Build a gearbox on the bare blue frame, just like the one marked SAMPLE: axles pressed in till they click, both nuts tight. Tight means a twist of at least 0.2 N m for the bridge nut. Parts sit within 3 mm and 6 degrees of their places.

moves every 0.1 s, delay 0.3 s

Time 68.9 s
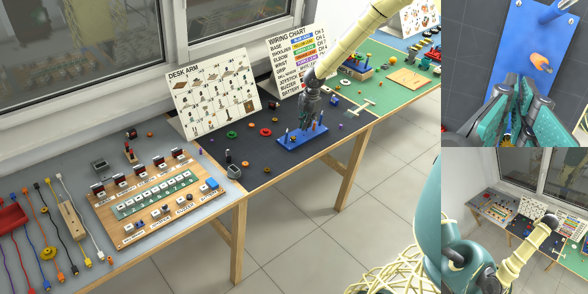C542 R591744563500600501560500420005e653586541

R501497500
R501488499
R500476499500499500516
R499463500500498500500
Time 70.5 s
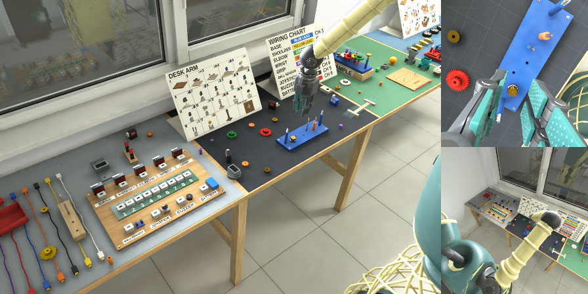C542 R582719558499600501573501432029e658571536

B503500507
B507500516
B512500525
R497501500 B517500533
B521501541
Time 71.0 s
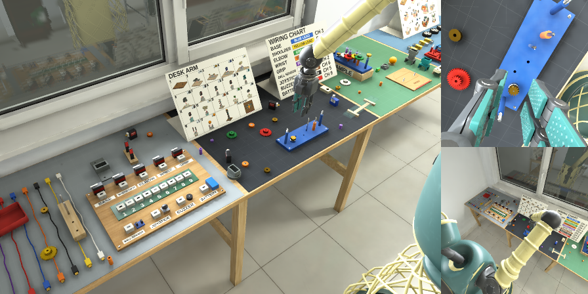C542 R579719557499600500575501433029e654571537

B524501549
R499500499 B527501555
R499500499 B531502562
B534502569
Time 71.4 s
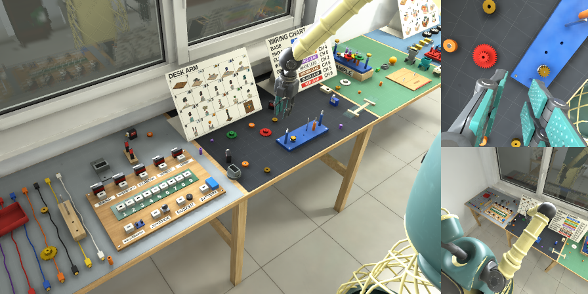C542 R554719551499600500582501443029e628571540

R498501499 B536502572
R499500499 B537503575
B538503579
B538503579
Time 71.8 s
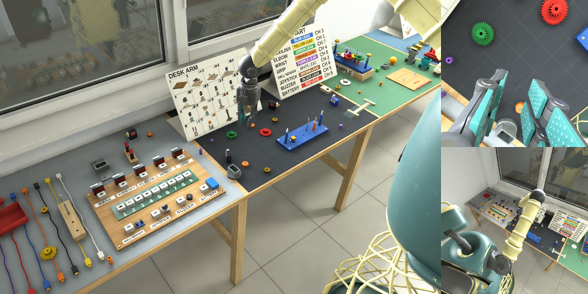C542 R513719535499600500591501460029e587571538

B539503579
B538503578
B537503576
B536503572
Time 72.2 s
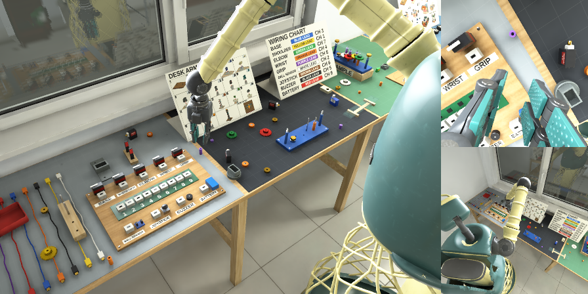C542 R470719504499600500599501483029e540571525

B533502567
B530502562
B528502557
B525502550
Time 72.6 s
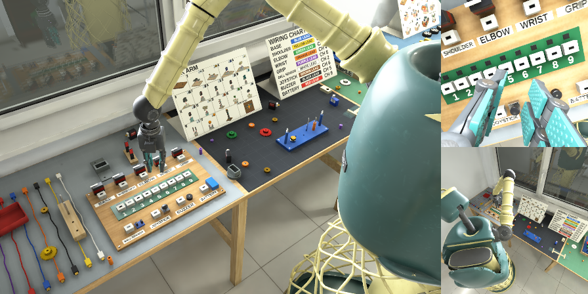C542 R433719461500600500600500509029e501571504

B520501542
R501499501 B516501534
R502498502 B512501526
B508501517
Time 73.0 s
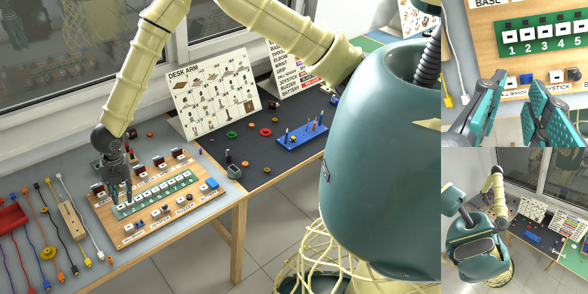C542 R418719434500600500597500523029e477571484

R501500502 B504501509
R501499502 B501501512
B499501522
R500499497 B499501528
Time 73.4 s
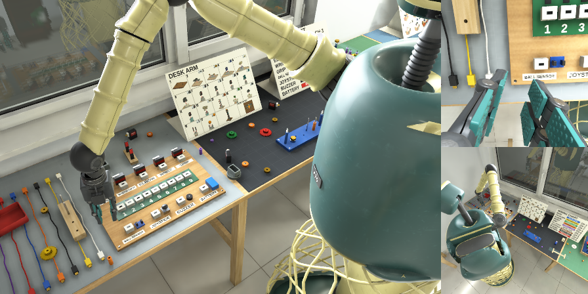C542 R412719421499600500596501529029e470571477

B500501523
R500500500e499502503
hold
hold
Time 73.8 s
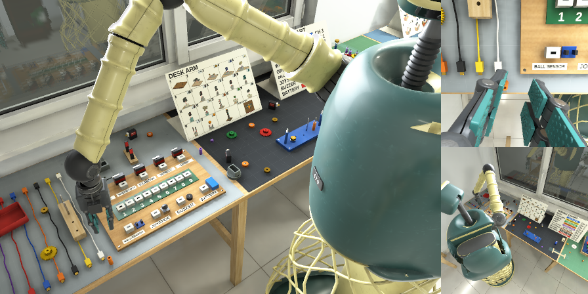C542 R412719409499600500594501535029e466571467

hold
hold
R500500499
hold
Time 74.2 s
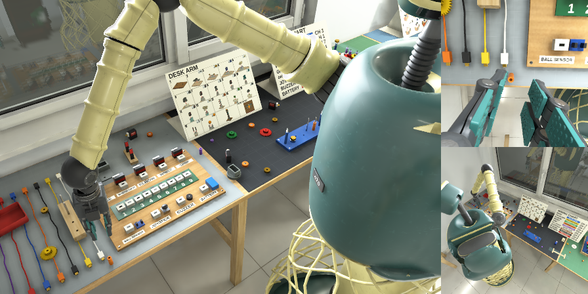C542 R412719408499600500593501536029e465571468

hold
hold
hold
R503500492500498500500 B500500500
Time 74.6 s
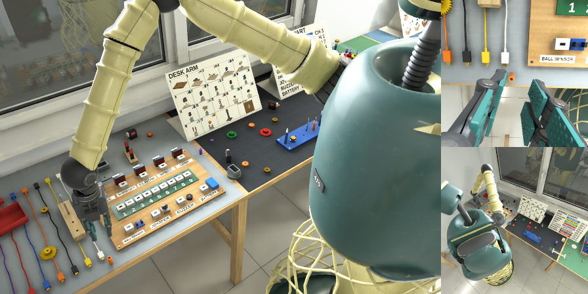C542 R412719408499600500593501536029e465571468

R506502484500495500500
R507511483500494500500
R506522486501493500500
R503533491501491500500
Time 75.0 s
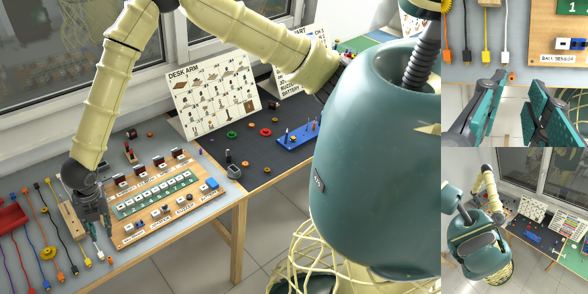C542 R413719406499600499593501538029e465571466

R502539495500490500500
R501536498500491500500
R500528499500494501500
R501519500500497501500
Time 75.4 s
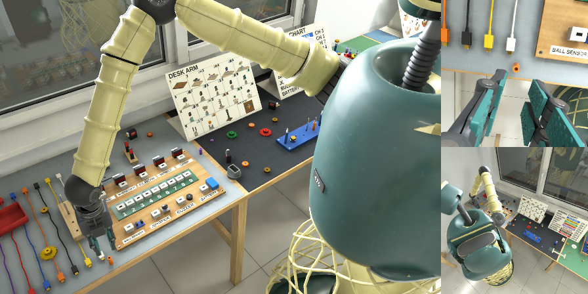C542 R415730401500600501587500549029e461581459

R501512500
R500505500
hold
hold
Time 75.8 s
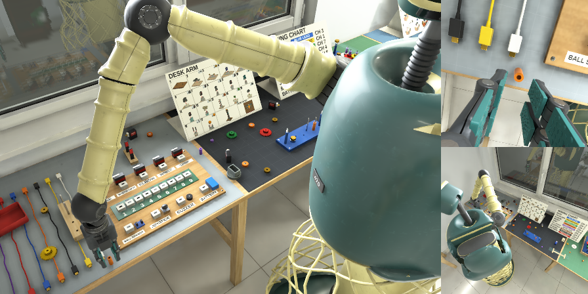C542 R415742400499600501583500556029e458587456

R501508499
R501516499e495514500
R500517500e495515501
R500512500e497509499
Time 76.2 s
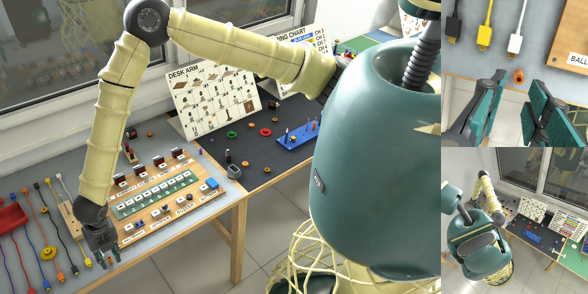C542 R415743400499600501583501555029e458588456

R501505500e499503498
Re500500499
hold
R500500500500500500479
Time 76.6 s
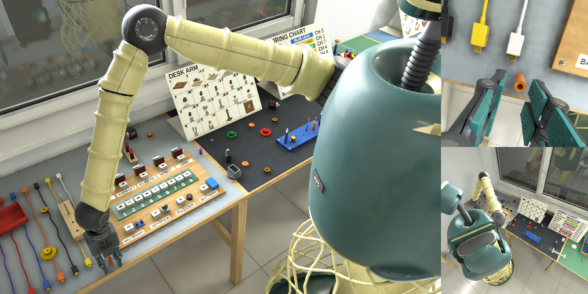C542 R415749400499600501583500556029e456593456

hold
hold
hold
hold
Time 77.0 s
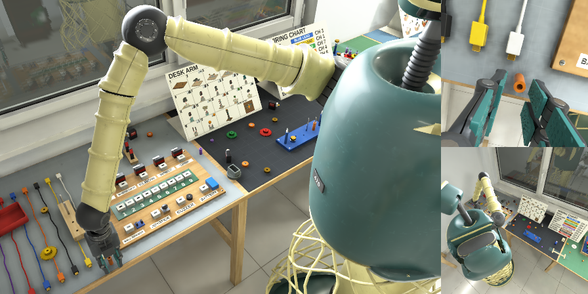C542 R415749400499600501583500556015e456593455

hold
R500489500
R500477500500500500490
R500463500500501500500
R500454501500503499500
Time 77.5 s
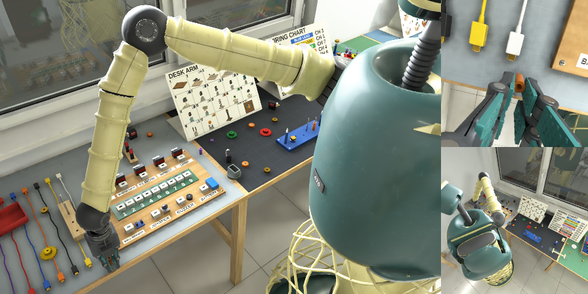C542 R415748400499600501583501555012e457592456

R501449506500507499500
R501451513500510499500
R501458524500510499500
R502467535500510500500
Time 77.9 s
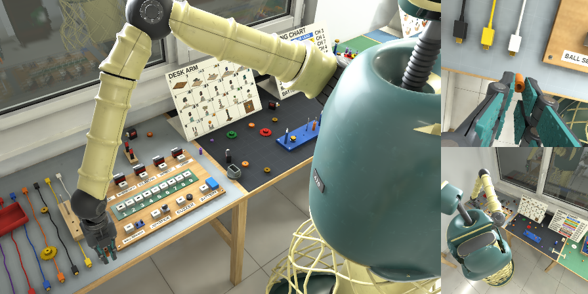C542 R415729401499600500586501551011e462578461

R503481543500510500500
R502492546500510499500
R502499542500509499500e507496529
R502501534501507499500e506497523
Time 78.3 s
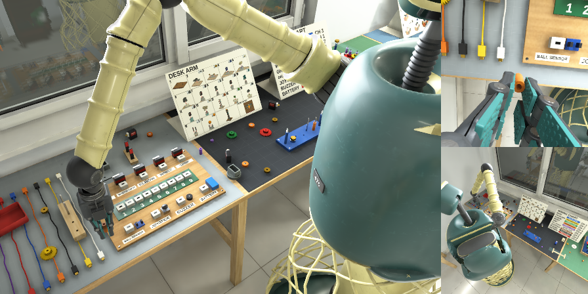C542 R416715413499600500592501539011e469565473

R501500523501505500500
R501499514
R501499506500501500500
hold
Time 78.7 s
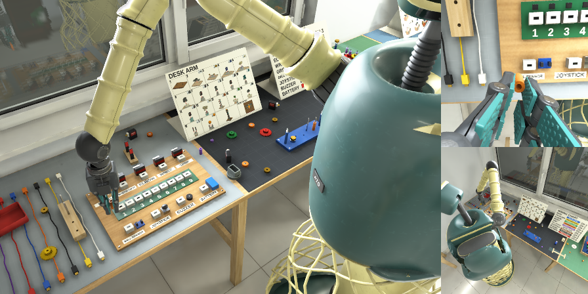C542 R417714431500600500596500526011e472564484

hold
hold
hold
B496500494
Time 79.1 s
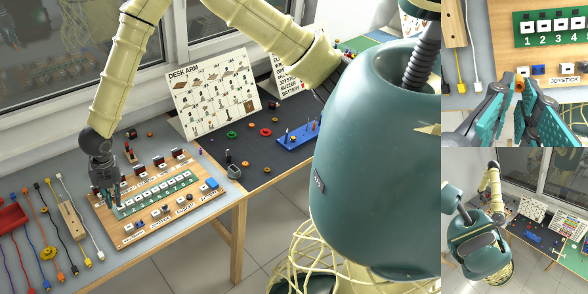C542 R417714433500600500597500525011e472563485

R500500500 B489500485
B482500475
R503498502 B475501465
B468501456
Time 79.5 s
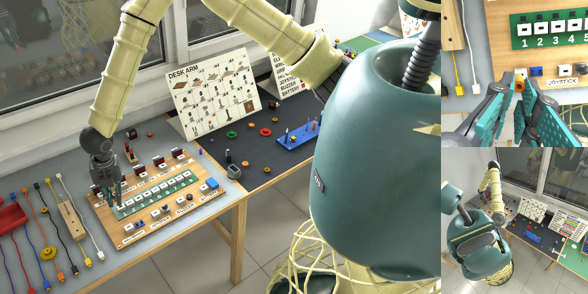C542 R419715437500600500597500523011e476563489

B462502449
R501498500 B458502440
B453503434
R501499500 B449503429
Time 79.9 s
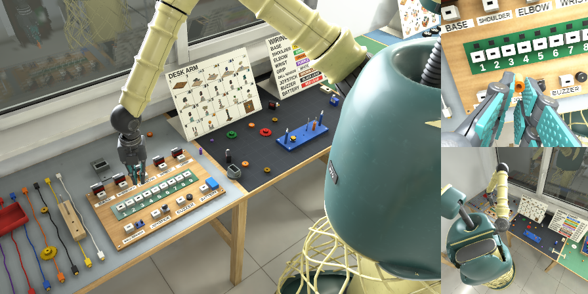C542 R438715465500600500600500510011e502563508

R502499500 B447503425
B447504423
B446504422
B447504426
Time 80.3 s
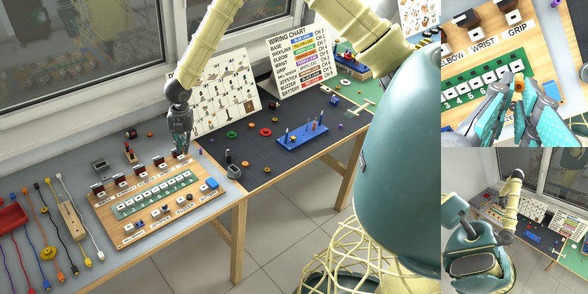C542 R476714502500600500599500488011e547563530

B450503428
B453503433
B458503439
B463502447
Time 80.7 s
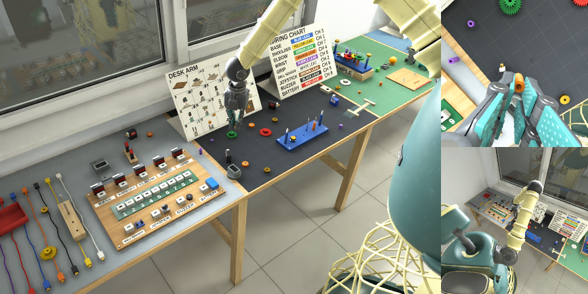C542 R530714535499600500593500463011e600563543

B468502456
R497501499 B475501464
R498500499 B483501476
R497501499 B490501485
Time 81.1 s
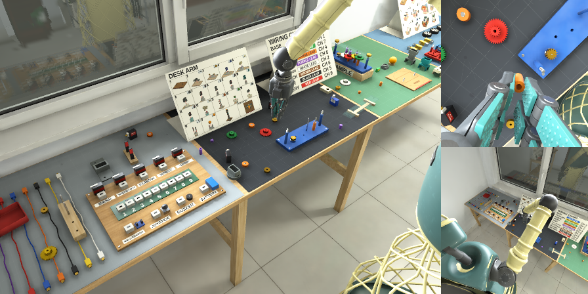C542 R563714546499600500586500450011e639563544

R497501499
hold
hold
hold
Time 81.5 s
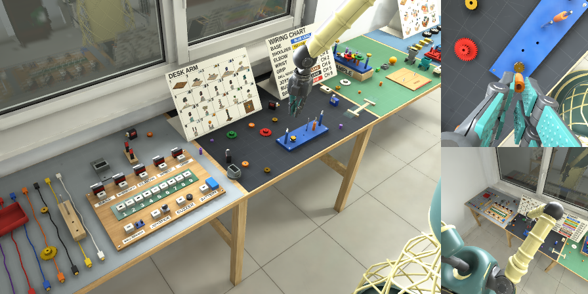C542 R573714548499600500584500446011e649563543

hold
hold
hold
hold
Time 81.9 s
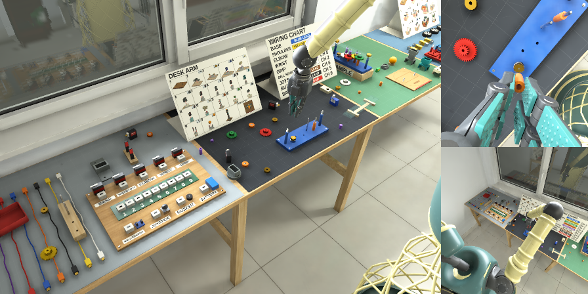C542 R574714549500600500584500446011e650563543

hold
R507500505500503500500 B500500500
R514500512500506500500
R523500520500510500500
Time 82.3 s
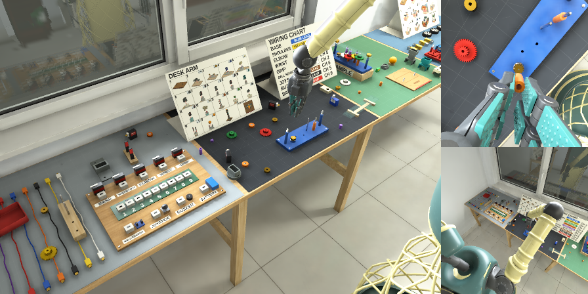C542 R574714549500600500584500445011e650563543

R529501525500513500500
R529509523500514500500
R524517519501513499500
R515522513501511499500
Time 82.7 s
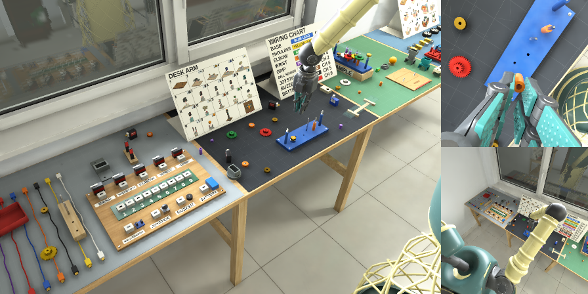C542 R585715558499600500573500432011e656562545

R507523506500509500500
R503518502500507500500
R500511501501504500500
R500505500
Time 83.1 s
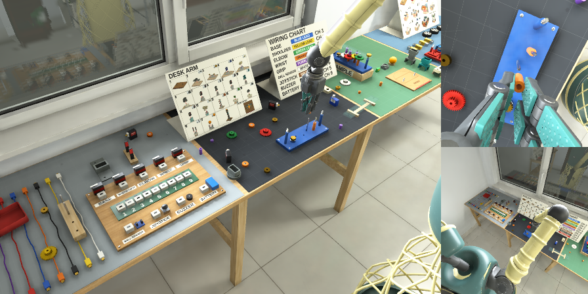C542 R590724563500600500563500422011e655566547

hold
hold
hold
R500502499500500500508
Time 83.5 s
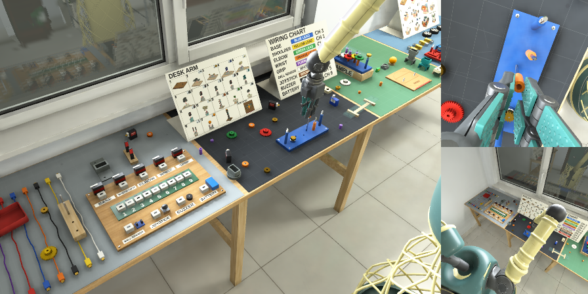C542 R591727563500600501560501420011e652567547

R500504499
R500505499
R500506500
R500510500
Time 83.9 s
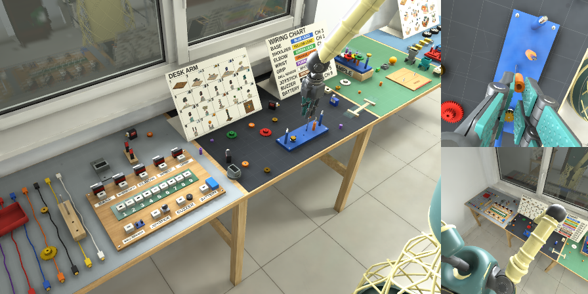C542 R591728563500600501560501420012e652567547

R500515500
R500523499e492517506
R500528499e490521507
R500527500e488519504
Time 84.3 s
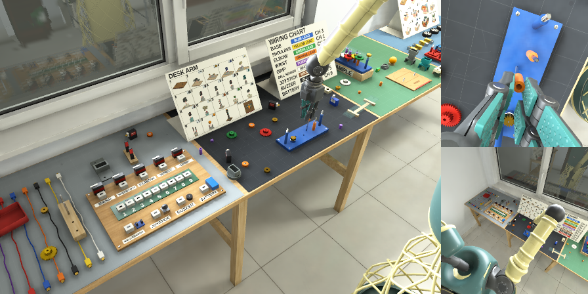C542 R591732563500600501560500420012e649571548

R499521500e489515502
R499514499e493510501
R500509499500500501500e495506500
Re498503500
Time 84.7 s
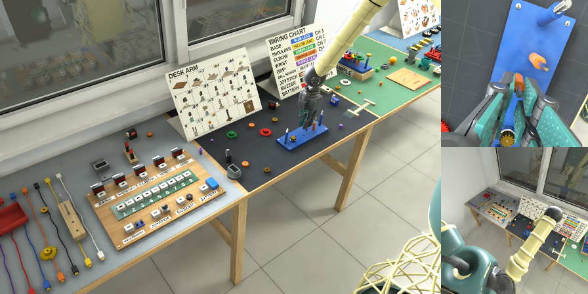C542 R590744563500600501560500420012e645579550

hold
hold
R500500500500500500514
R500500500500500500508
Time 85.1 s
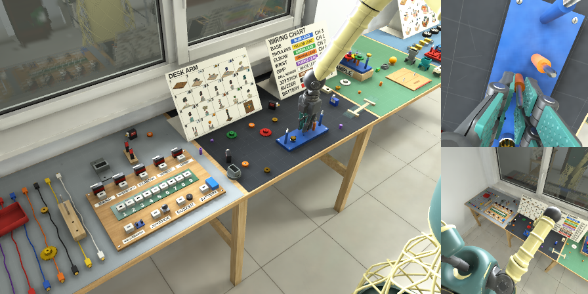C542 R591746563500600501560501420012e643581550

hold
hold
R500498499
R500489499
R500478500500500500508
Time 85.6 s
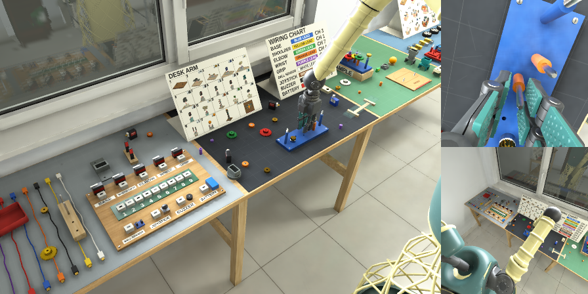C542 R590746563500600500560501420020e643581550

R500464500
R499456499500499499500
R489457497500496499500
R478465494500494500500
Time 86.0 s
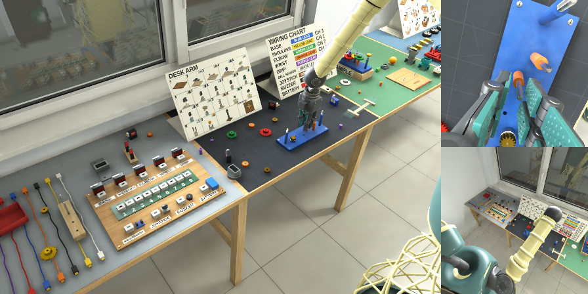C542 R591740563500600500560501420027e648574549

R465476492500493500500
R455485491500492499500
R449492490500491499500
R448496489500492500500e476517497
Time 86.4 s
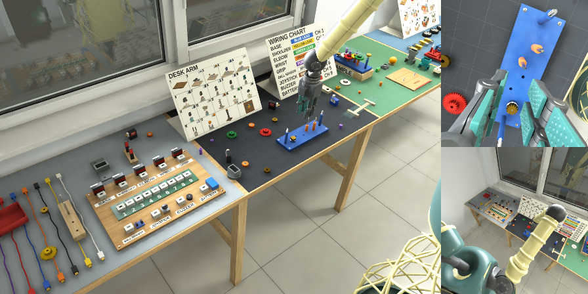C542 R581721561499600501566501425028e651566546

R450499489500492501500e475519497
R453500490500492501500
R459500491500493501500
R467500493500495501500
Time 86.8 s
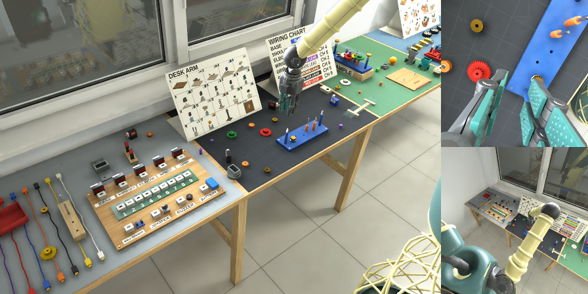C542 R559719557500600501575500434028e640573543

R477500495500496500500
R486499497
R493500498500499501500
R498500499
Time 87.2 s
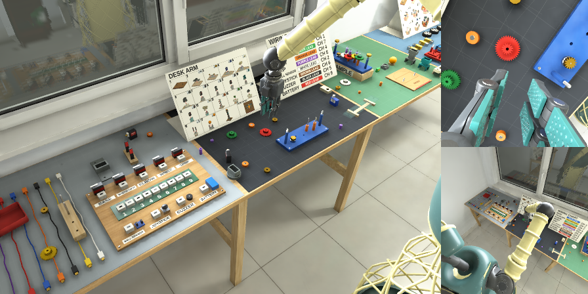C542 R545719554500600500580500440028e631579541

hold
hold
hold
hold
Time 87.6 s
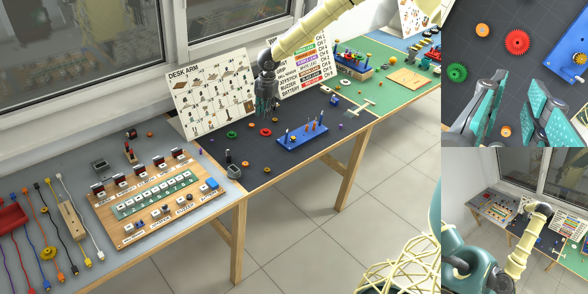C542 R543719553500600500581500441028e630580540

B504500504
B512500511
B520500518
B528501524
R498501499 B535501530
